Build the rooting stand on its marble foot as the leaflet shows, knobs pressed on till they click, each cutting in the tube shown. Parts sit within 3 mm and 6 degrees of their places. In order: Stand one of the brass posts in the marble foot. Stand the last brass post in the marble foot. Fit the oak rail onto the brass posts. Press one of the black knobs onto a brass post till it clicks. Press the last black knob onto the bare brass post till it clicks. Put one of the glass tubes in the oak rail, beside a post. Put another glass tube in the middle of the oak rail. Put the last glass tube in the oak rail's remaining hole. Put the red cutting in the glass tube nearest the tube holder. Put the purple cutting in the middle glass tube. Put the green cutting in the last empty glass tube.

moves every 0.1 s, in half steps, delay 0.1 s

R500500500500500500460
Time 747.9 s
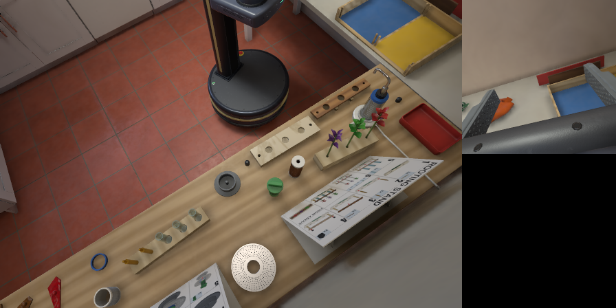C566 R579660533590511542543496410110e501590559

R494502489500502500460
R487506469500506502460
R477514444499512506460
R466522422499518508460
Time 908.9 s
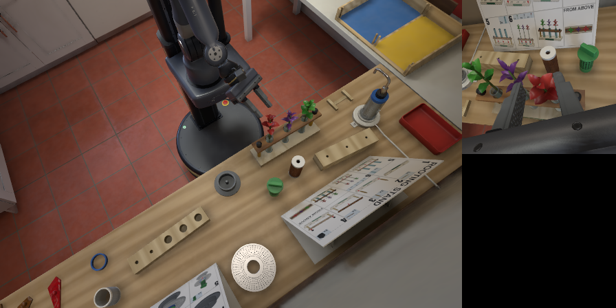C566 R508691368565559452440500420035e450590445

R457594493503470504497
R467586500501472503500
R479564503501478503497
R488540503501486503500
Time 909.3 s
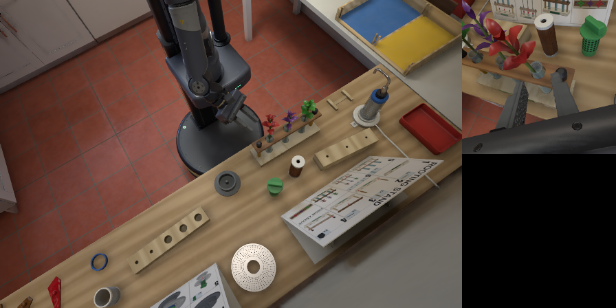C566 R500709368572561466457501410029e454594417

R495518502499494502497
R499504502500498500500
R500500500500500500497
hold
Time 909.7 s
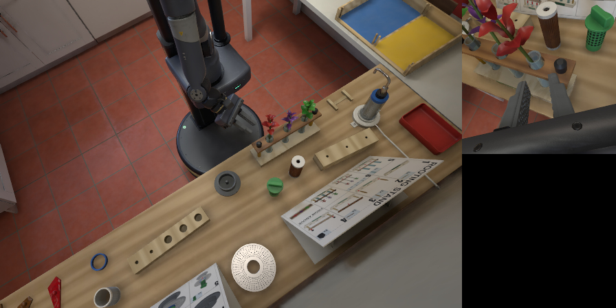C566 R500712368572561469460500408023e454595413

hold
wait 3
R501500503
hold
R500500500
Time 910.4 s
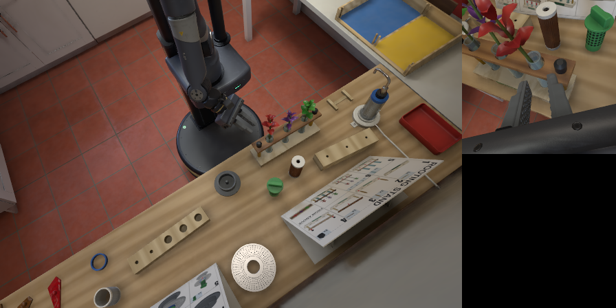C566 R500712368572561468460500409023e454595413

hold
R500498500500500500497
R509500500496500500496
R522504499492500498500
R537508497488500497500
R546508495484498497500
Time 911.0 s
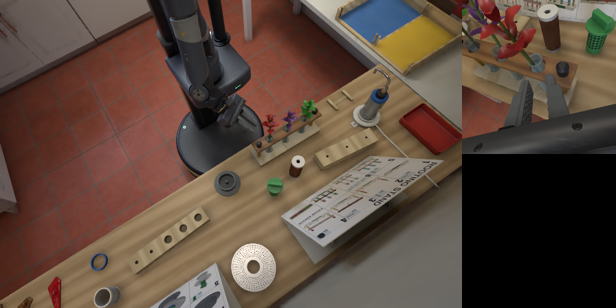C566 R502712368572560466460497409019e456596412

R545508493487498498500
R538508489492500498500
R532508489
R527508490
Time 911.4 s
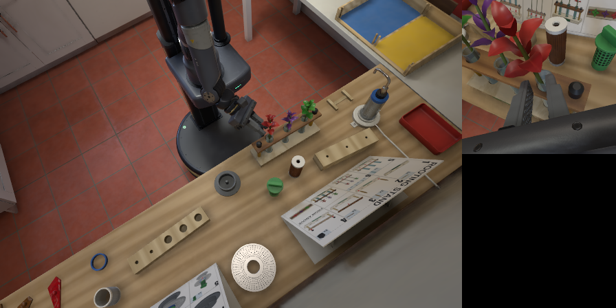C566 R513715365574556461460489409019e464600405

R516504494
hold
hold
R497500501500500500497
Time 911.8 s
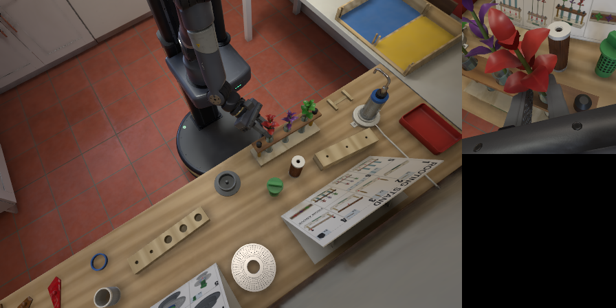C566 R516716364574555461460489409019e466600404

R498500499500500500496
hold
R499498502500500500497
hold
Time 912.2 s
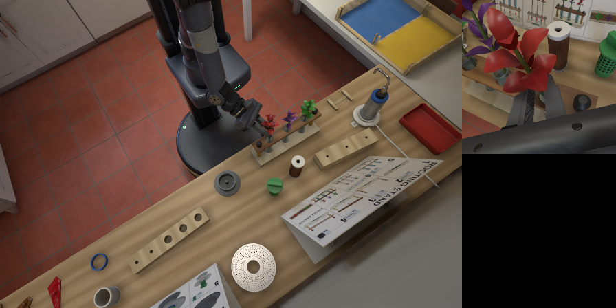C566 R516716364574555461460489409012e466600404

R499500502500500500497
R498500499
R498500499500500500497
hold
